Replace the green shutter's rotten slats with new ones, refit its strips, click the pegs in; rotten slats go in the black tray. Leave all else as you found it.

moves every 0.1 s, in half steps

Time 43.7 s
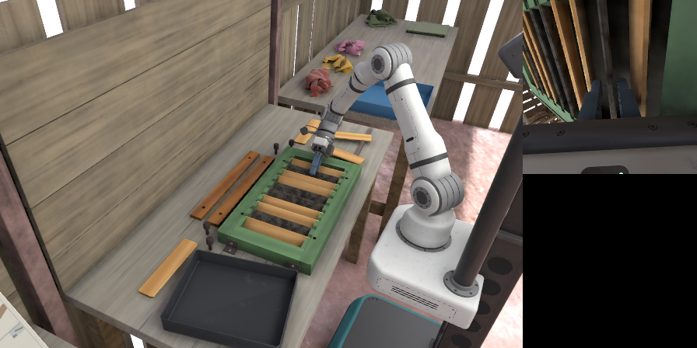C536 R549722562469573439534569564019e594608545

R500500500
R500500500500500500481
hold
hold
hold
hold
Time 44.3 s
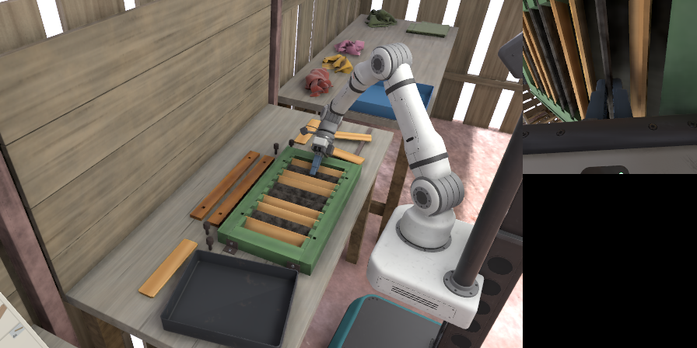C536 R549722562468573439533569564007e594608546

hold
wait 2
R505488509
R511476521498500501500
R516464530
R518456536498500501500
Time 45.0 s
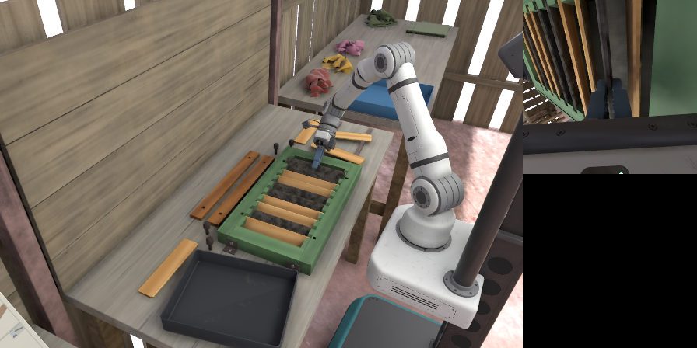C536 R551716567468572438533569564007e596607546

R518450536496500502500
R515444528
R495444491498498501500
R475448448
R460468417502496499500
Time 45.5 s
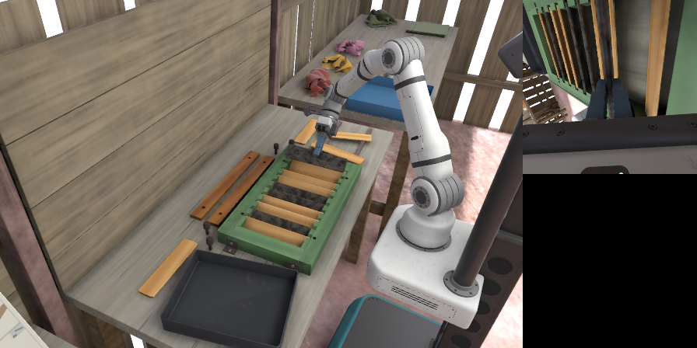C536 R550703564468571437532570564007e599602540

R454488407502496499500
R452500403502496499500
R452500403
R454500402500496500500
R454500402500496500500
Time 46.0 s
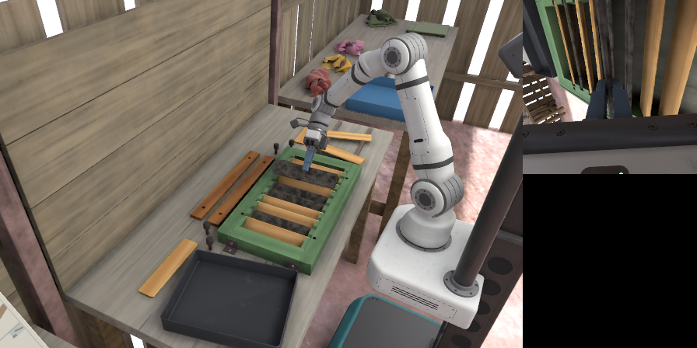C536 R537702538472572437530569566007e595595525

R452500403502496499500
R452498403
R452498403500498500500
R452500403500496500500
R452500403503496501500
